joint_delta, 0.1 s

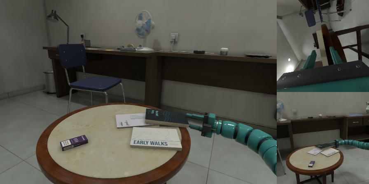R joints 49 22 -12 5 81 -24 -3, 858 -306 468, 71 70 -1, -1 0 -100, 46. Torso joints 106. Camera 220 160 852, 91 -28 -30, -28 -96 3

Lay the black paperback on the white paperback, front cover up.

R480507504490518507480500
